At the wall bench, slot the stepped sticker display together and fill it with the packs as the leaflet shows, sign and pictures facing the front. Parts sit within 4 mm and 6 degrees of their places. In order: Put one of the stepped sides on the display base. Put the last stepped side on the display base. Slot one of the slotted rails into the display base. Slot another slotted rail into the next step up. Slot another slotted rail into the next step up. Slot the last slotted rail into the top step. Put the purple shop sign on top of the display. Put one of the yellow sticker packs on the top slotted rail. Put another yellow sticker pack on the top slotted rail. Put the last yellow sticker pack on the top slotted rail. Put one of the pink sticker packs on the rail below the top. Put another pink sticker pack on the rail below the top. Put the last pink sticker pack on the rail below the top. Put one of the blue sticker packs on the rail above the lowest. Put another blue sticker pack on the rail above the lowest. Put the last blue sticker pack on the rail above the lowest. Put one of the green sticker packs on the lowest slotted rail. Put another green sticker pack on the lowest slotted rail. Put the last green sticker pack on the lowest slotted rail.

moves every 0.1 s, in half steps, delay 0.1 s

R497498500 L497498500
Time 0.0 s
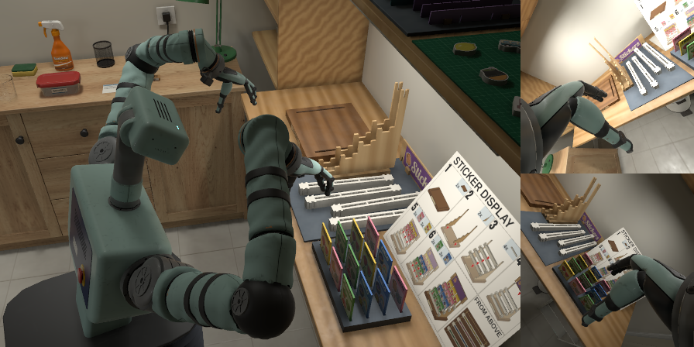C538 R520669444500600500591500542081t513490603i518589604m503590605e498654365 L483670535500600500409500458081t513510603i518411604m503410605e417657576

hold
R499498499e500494500 L499500499e501498501
R499498499e497488497 Le499492501
R497500500e495482494 Le494488503
Re495478494 Le494486503
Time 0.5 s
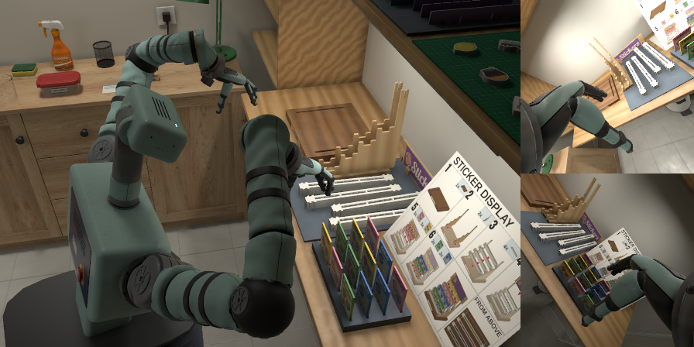C538 R520669444500600500591500542081t513490603i518589604m503590605e497652364 L484670535500600500409500458081t513510603i518411604m503410605e416656576

Re493472493 Le493482504
Re492468491 L499500501e493480504
Re492466491 Le491478502
Re493466493 Le491478502
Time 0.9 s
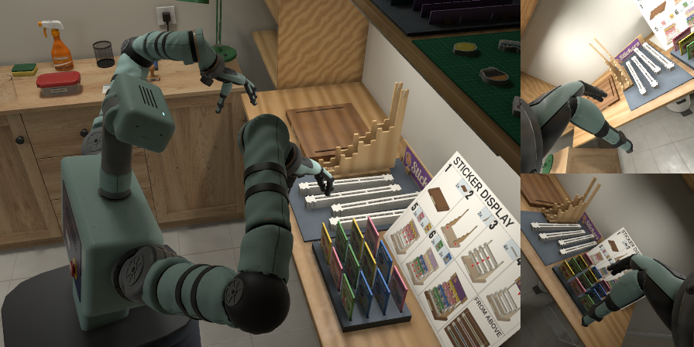C538 R520670444500600500591500542081t513490603i518589604m503590605e495644361 L483670535500600500409500458081t513510603i518411604m503410605e413650577

Re493466493 Le491476502
R499498499e495464494 Le493476501
Re493462495 L499498499e493476501
Re494462497 Le493476501
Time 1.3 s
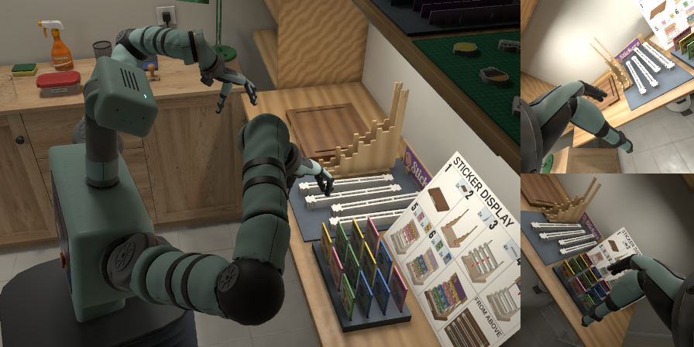C538 R520670444500600500591500542081t513490603i518589604m503590605e493636360 L484670535500600500409500458081t513510603i518411604m503410605e411645577

R497496500e496466498 L496498498e493478501
Re497470500 L497496500e496480501
Re499476499 Le497486500
R499496499e499482499 L497496500e499490501
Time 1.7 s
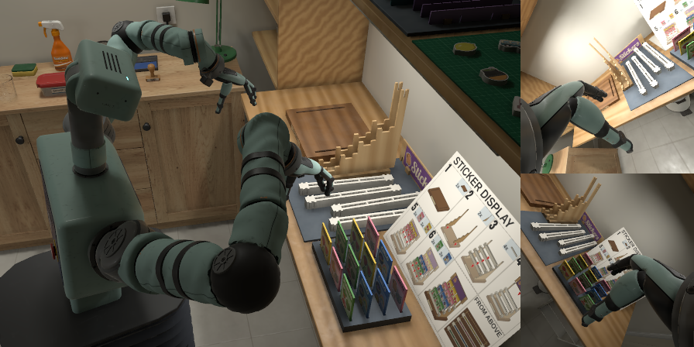C538 R520669444500600500591500542081t513490603i518589604m503590605e492629359 L483670535500600500409500458081t513510603i518411604m503410605e410640577

Re500488500 Le500494500
hold
hold
hold
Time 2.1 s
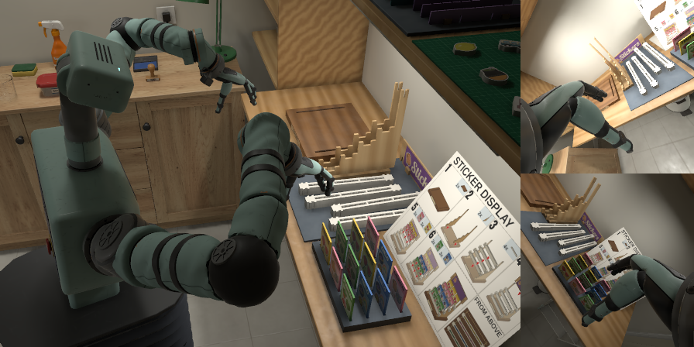C538 R520669444500600500591500542081t513490603i518589604m503590605e492628359 L483670535500600500409500457081t513510603i518411604m503410605e409639577

hold
hold
Rt500503501i500497501m500497500 L496484501
Rt500509501i500491501m500491500 L493476507499498501500
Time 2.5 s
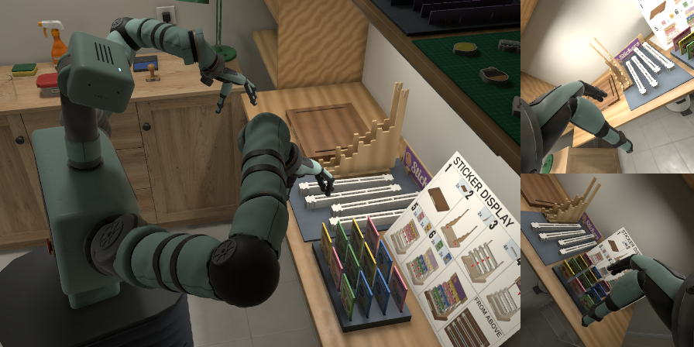C538 R520669444500600500591500542081t513490603i518589604m503590605e492628359 L483670535500600500409500458081t513510603i518411604m503410605e409639577

R497494500t500512501i500489501m500488500 L485488525496494501500
Rt500512500i500488500m500488500 L477508543496490501500
Rt500511500i500490500m500488500 L468534559491482505500
Rt500511500i500489500m500488500 L463554572488474508500
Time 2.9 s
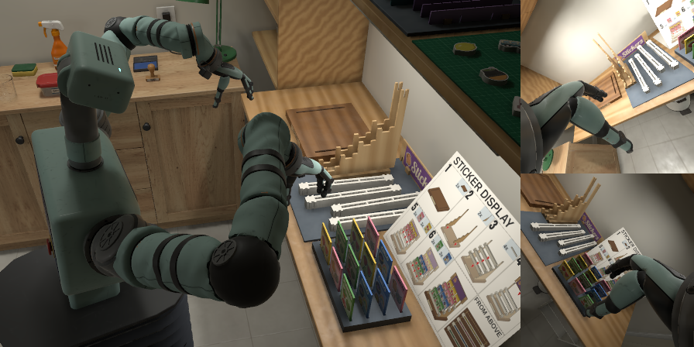C538 R520669444500600500591500542060t513503605i518575606m503576605e492628359 L480670542499600497412497452081t513510603i518411604m503410605e401641579

Rt500513500i500489500m500488500 L458564573487470509500
Rt500512500i500489500m500488500 L457568569485470511500
Rt500510500i500488500m500488500 L455570566485470511500
Rt500509500i500494500m500495500 L451572561487470509500
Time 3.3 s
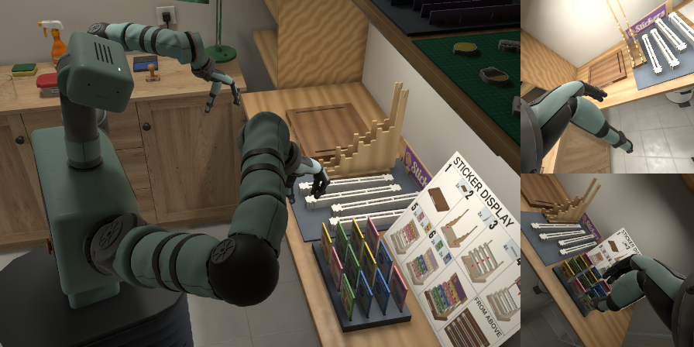C538 R520669444500600500591500542032t513517605i518561606m503561605e492628359 L471685558493599484426485435081t513510603i518411604m503410605e387645581

Rt500503500i500494500m500495500 L446572557487470509500
Rt500502500i500498500m500499500 L444574554487470509500
Rt501506498i500493498m500496499 L443574550487470509500
Rt500502500i500499500m500499500 L439574545485470511500
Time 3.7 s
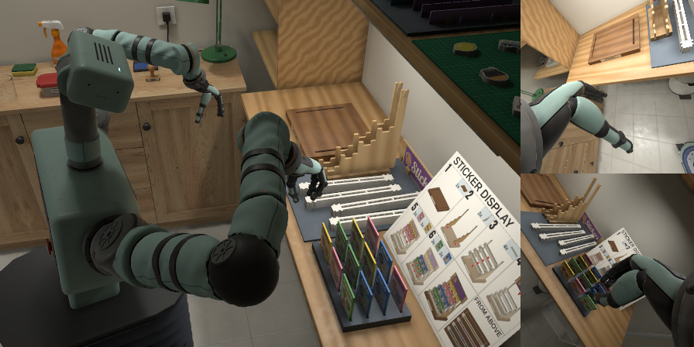C538 R520669444500600500591500542020t513522605i518555606m504555605e492628359 L459702570492596472444472422081t513510603i518411604m503410605e375647579

Rt500505499i500497499m500498499 L435574538485470511500
Rt501509497i500494498m500497499 L431574531487470509500
Rt500499500i500502500m500500501 L427574524487470509500
Ri500504501m500501501 L424574518487470509500
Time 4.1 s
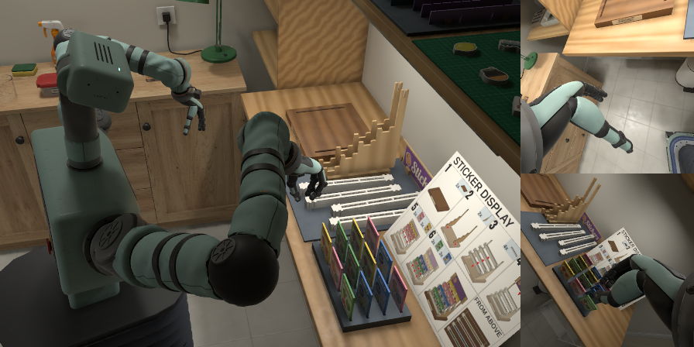C538 R520669444500600500591500542011t513528603i518550604m504553605e492628359 L447718577492591460462460416081t513510603i518411604m503410605e369647577

L423572511487470509500
L421570505485470511500
L418568496487472509500
L417568489488474508500
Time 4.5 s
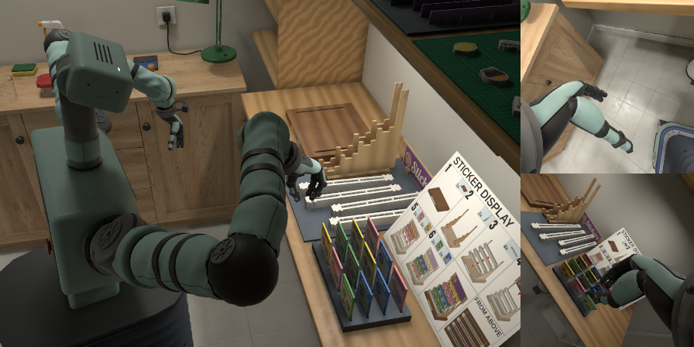C538 R520669444500600500591500542016t513525604i518554605m503554606e492628359 L428736580497585447488448416081t513510603i518411604m503410605e363646575

L416566482493482507500
L416562476496490504500
L416558468
L417556462
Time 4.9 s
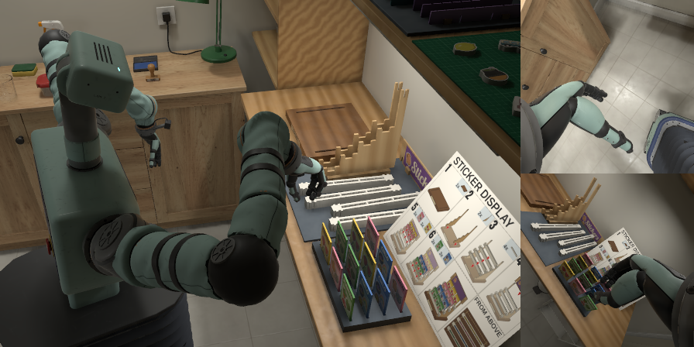C538 R520669444500600500591500542017t513525604i518554605m503554606e492628359 L412750576500582443500443418081t513510603i518411604m503410605e361646574

L417554459
L417552457
L417548451
L417546448
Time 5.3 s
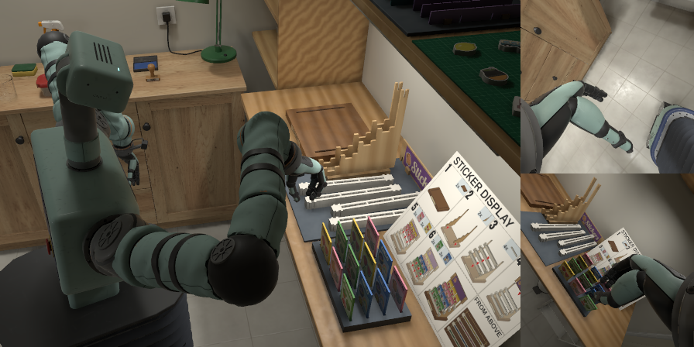C538 R520669444500600500591500542017t513525604i518554605m503554606e492628359 L393763567501582442500442418081t513510603i518411604m503410605e360647574

L423542448
L433538450
L452528462
L473518479
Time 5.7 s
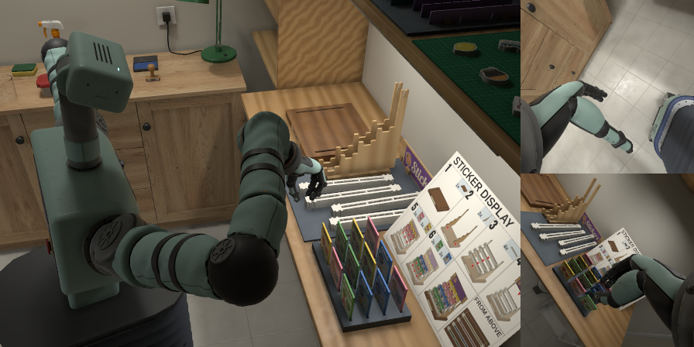C538 R520669444500600500591500542017t513525604i518554605m503554606e492628359 L376774555501582442500442418081t513510603i518411604m503410605e361655577

L488508490
hold
L500498500
hold
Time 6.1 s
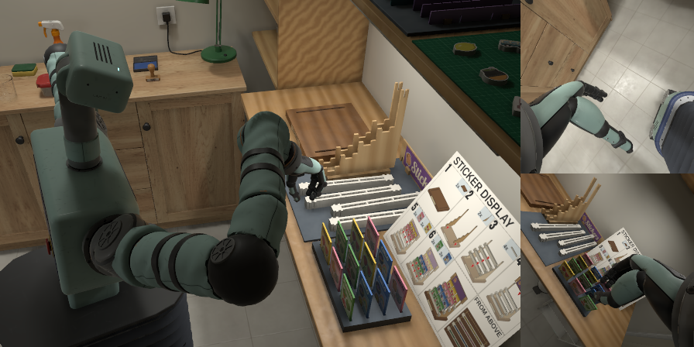C538 R520669444500600500591500542017t513525604i518554605m503554606e492628359 L373776553500582443500443418081t513510603i518411604m503410605e361657577

R497498497
hold
L499496499
hold
L499496499
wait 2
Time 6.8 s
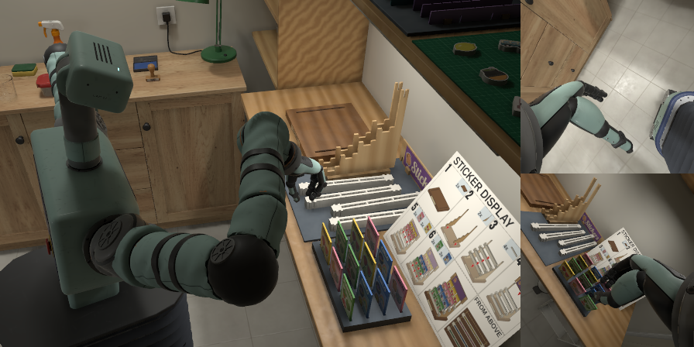C538 R520669444500600500591500542017t513525604i518554605m503554606e492628359 L373775553500582443500443418081t513510603i518411604m503410605e361656577

hold
R496500498501500501500
R490504504505502509500
R480510510511504517500
R471516519516506526500
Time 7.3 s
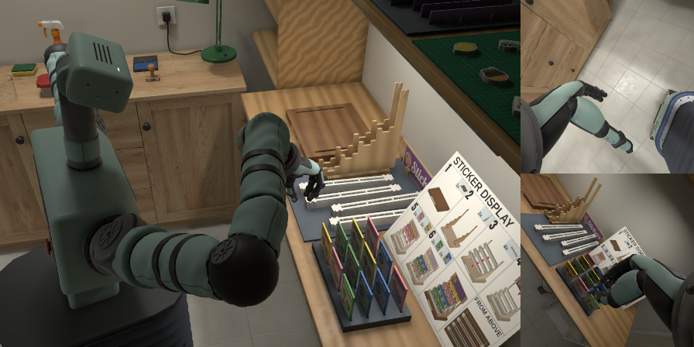C538 R518670445495600503591503541017t513525604i518554605m503554606e492628359 L373775553500582443500443418081t513510603i518411604m503410605e361656577

R461518525521508538500e504504502
R452518530525512548500e504504502
R442512537530518557500e507508502
R437506541534524567500e507510499
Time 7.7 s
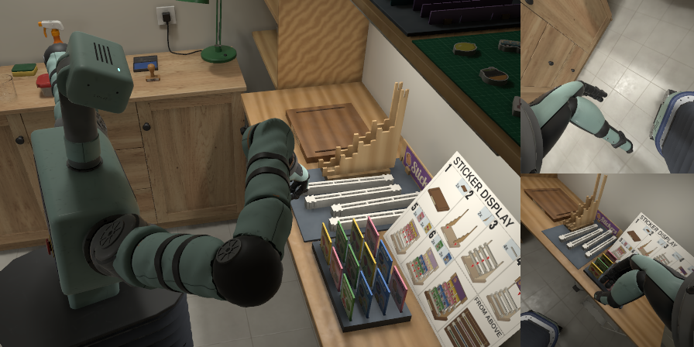C538 R508674452466592520590525536017t513525604i518554605m504554606e493629360 L373775553500582443500443418081t513510603i518411604m503410605e361656577

R437494547536532578500e508512500
R441480551536540587500e511516501
R454466553535548595500e513518502
R474454554534554602500e511518501
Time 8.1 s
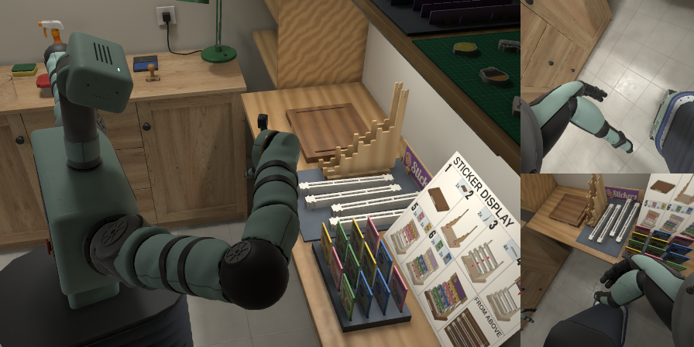C538 R493670466431542559565572525017t513525604i518554605m504554606e496632361 L373775554500582443500443418081t513510603i518411604m503410605e361656577

R496448552530562610500e511518501
R523448546526568617500e511522498
R551454538520572620500e511522501
R574472527514574622500e511522501
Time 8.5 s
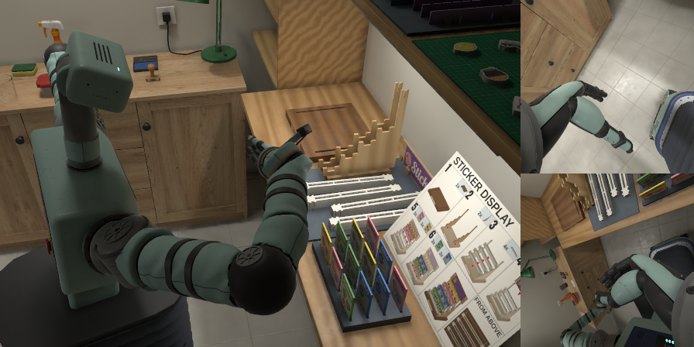C538 R496658477455483588508597523017t513525604i518554605m504554606e498635361 L373775554500582443500443418081t513510603i518411604m503410605e361656577

R593494515510576626500e510520499
R602520502506576625500
R600544487502574620500
R592564476498572616500
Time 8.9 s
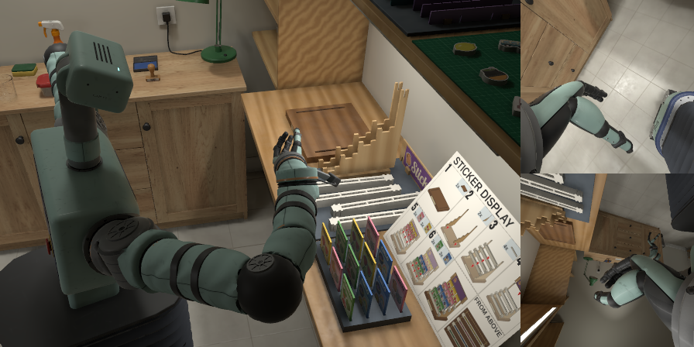C538 R519659481534472590443570543017t513525604i518554605m504554606e500640361 L373775554500582443500443418081t513510603i518411604m503410605e361656577

R575580467495570610500
R556590460492566604500e506516497
R539592456490560596500e507518502
R520588457491554585500e506514500
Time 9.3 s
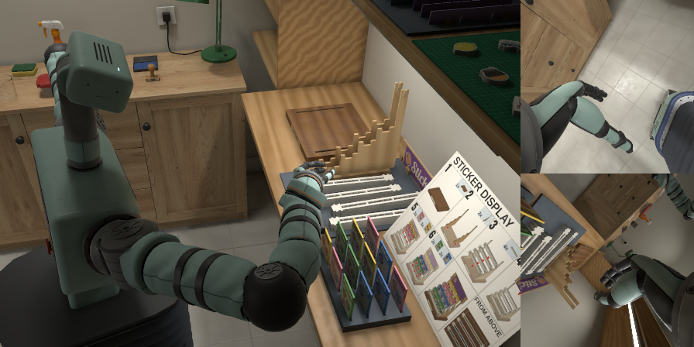C538 R537683471577533555439514578017t513525604i518554605m504554606e502645361 L373775553500582443500443418081t513510603i518411604m503410605e361656577

R505580458491548573500e504514499
R496568463489540562500e504512499
R490554468489532550500
R488538475493524536500
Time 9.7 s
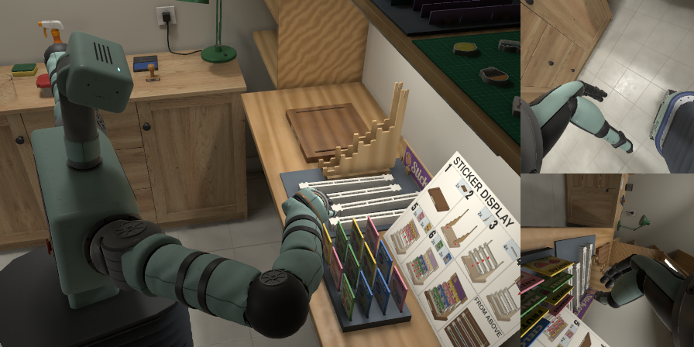C538 R537698463567568530461497592017t513525604i518554605m504554606e503647361 L373775553500582443500443418081t513510603i518411604m503410605e361656577

R492524483496516525500
R493512490497508514500
hold
hold
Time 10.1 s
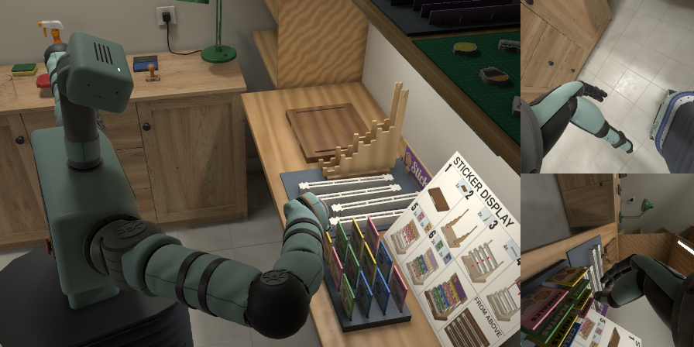C538 R535704460557579521472495596017t513525604i518554605m504554606e503648361 L373775553500582443500443418081t513510603i518411604m503410605e361656577

hold
hold
hold
R499494496
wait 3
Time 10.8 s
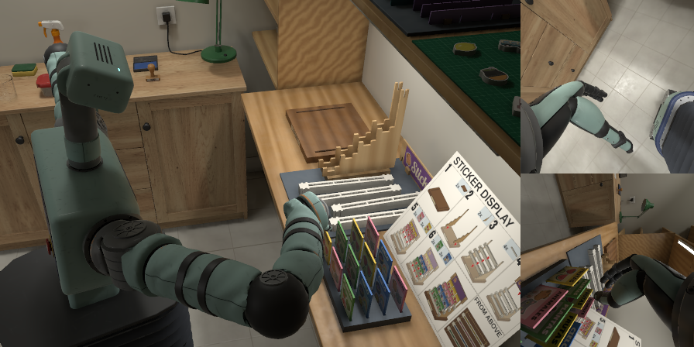C538 R535703460557579521472495596017t513525604i518554605m504554606e503647360 L373775553500582443500443418081t513510603i518411604m503410605e361656577

B502502500
B506507499
B510514497
B515521496
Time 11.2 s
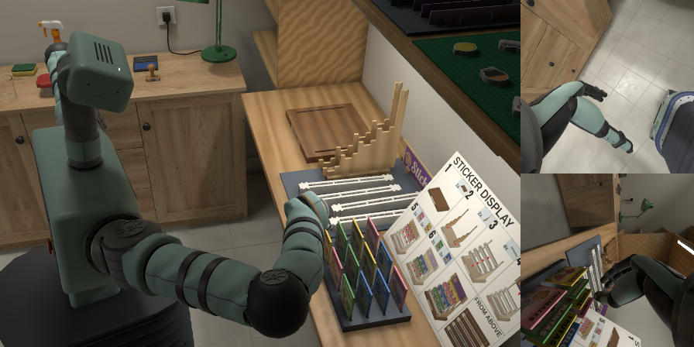C538 R536703462557579521472495596017t513525604i518554605m504554606e503647364 L374775557500582443500443418081t513510603i518411604m503410605e362656581

B521527495
B526532494
L500500503 B529537493
B533542492
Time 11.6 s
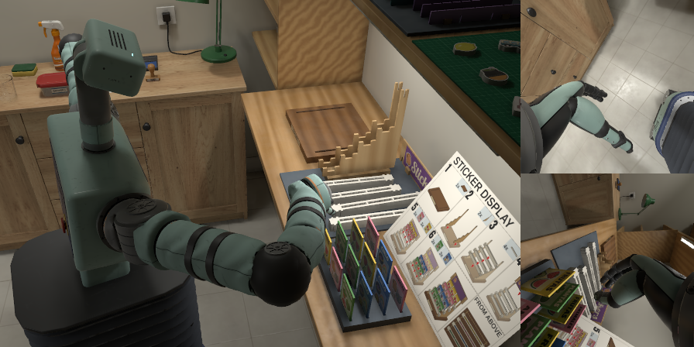C538 R541703477558579520474495596017t513525604i518554605m504554606e506647379 L380775575499582443498443418081t513510603i518411604m503410605e369656599

B536546491
B539550491
B541552491
B542554490
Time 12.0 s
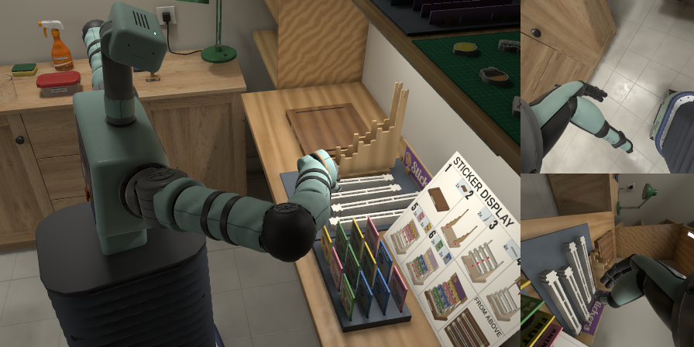C538 R548703500558579518476495597017t513525604i518554605m504554606e510647403 L390775602498582443496443418081t513510603i518411604m503410605e379656626

B542555490
B542554490
B542553490
B541552490
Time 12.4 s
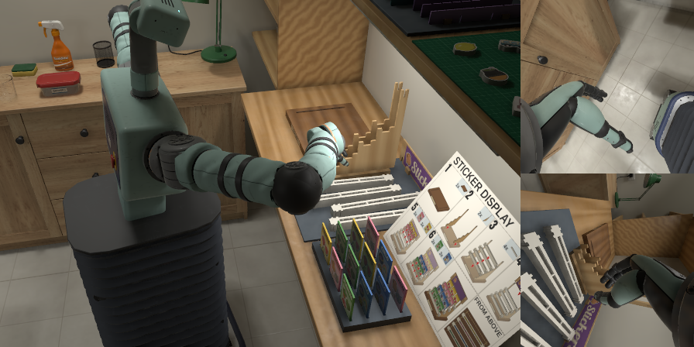C538 R555703523559579516479495598017t513525604i518554605m504554606e514647423 L400776629496582443494443418081t513510603i518411604m503410605e389656649

B539550491
B537547492
B534542492
B529537493
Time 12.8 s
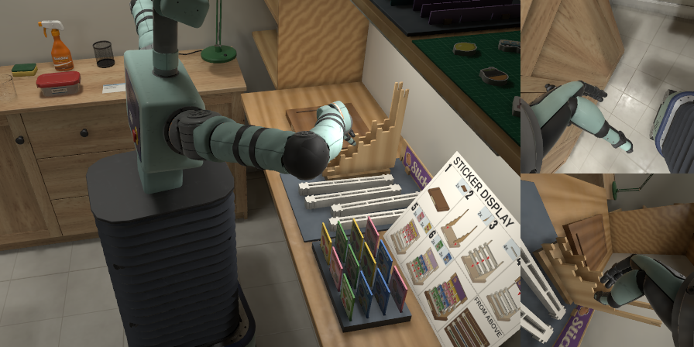C538 R564703548559579514482495598017t513525604i518554605m504554606e521647452 L413776658494582443491442419081t513510603i518411604m503410605e404656683

B525533494
B521528495
B517521496
R497498497 B512515497
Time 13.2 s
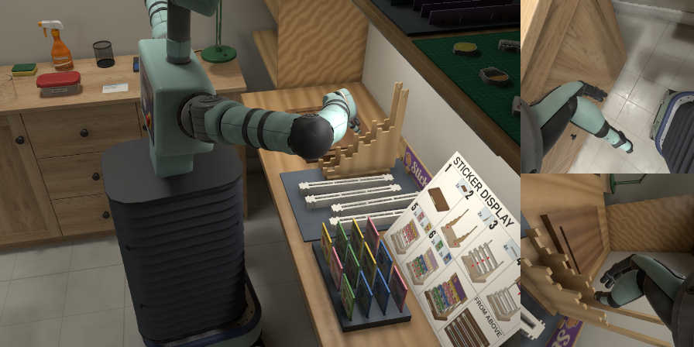C538 R569703560560579514484495599017t513525604i518554605m504554606e524647465 L420776673493582443490442419081t513510603i518411604m503410605e411656698

B506508498
hold
hold
hold
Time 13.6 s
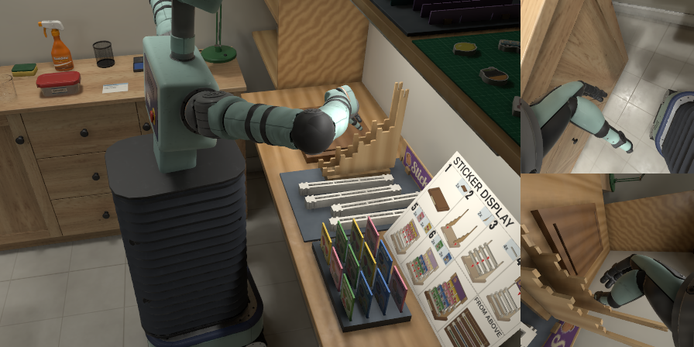C538 R570703562560579514484495599017t513525604i518554605m504554606e525647467 L421775676493582443490443419081t513510603i518411604m503410605e412656700

hold
hold
hold
hold
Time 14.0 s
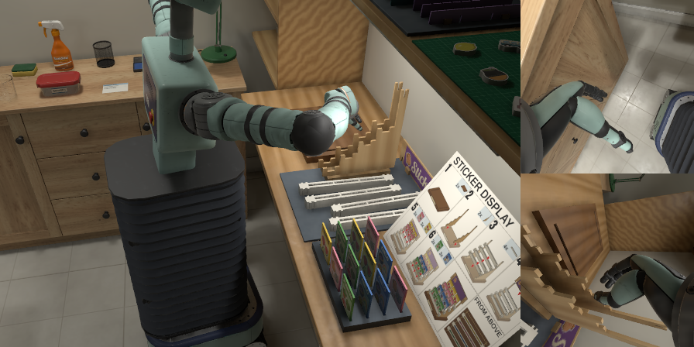C538 R570704562560579514484495599017t513525604i518554605m504554606e525647468 L421776676493582443490443419081t513510603i518411604m503410605e412656700

hold
hold
hold
hold
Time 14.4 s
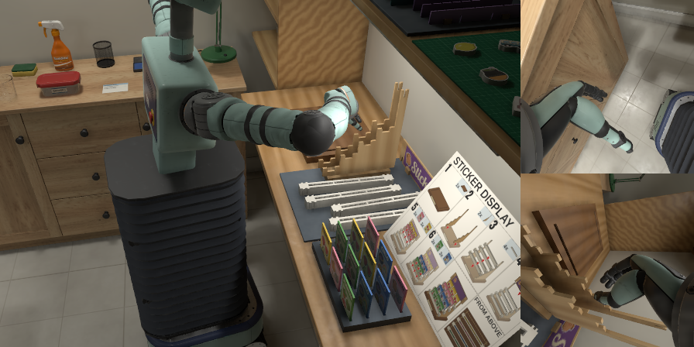C538 R570703562560579514484495599017t513525604i518554605m504554606e525647468 L421775675493582443490443419081t513510603i518411604m503410605e412656700

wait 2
R501500504498500504500
R508502512495498507500
R518512516492498512500
R525520518491498517500
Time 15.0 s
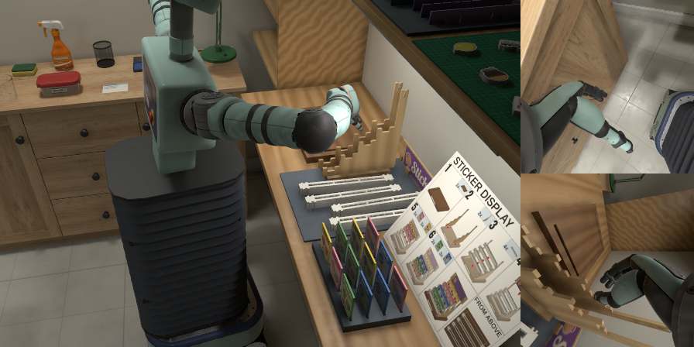C538 R571704563557581513484496599017t513525604i518554605m504554606e527647470 L421775675493582443490443419081t513510603i518411604m503410605e412656700

R522524512494498514500
R514520506497498506500
R504510499499500501500
hold
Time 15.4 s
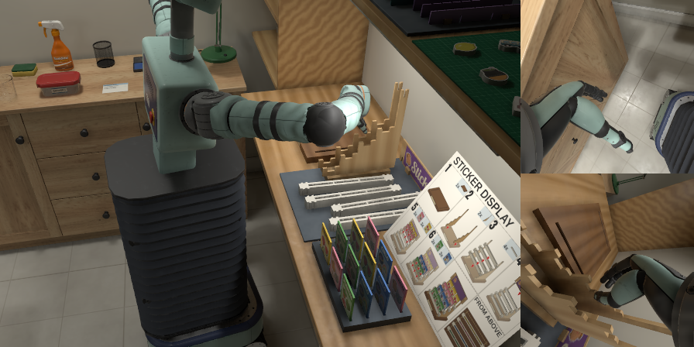C538 R576710566549587509482500598017t513525604i518554605m504554606e532648476 L421776676493582443490443419081t513510603i518411604m503410605e412656700

hold
hold
hold
R506506500
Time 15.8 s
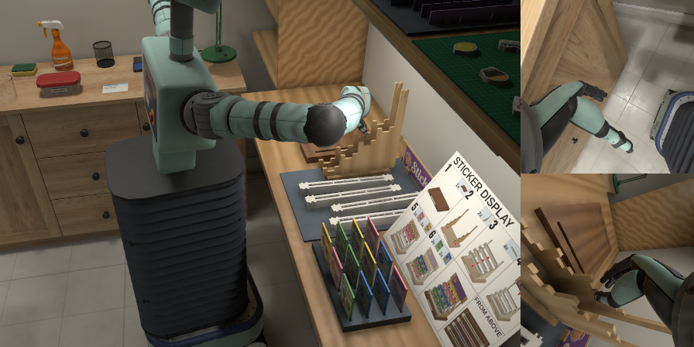C538 R575710566549587509482500598017t513525604i518554605m504554606e532648476 L421775675493582443490443419081t513510603i518411604m503410605e412656700

R511514501
R514524501
R517532501
R515528502
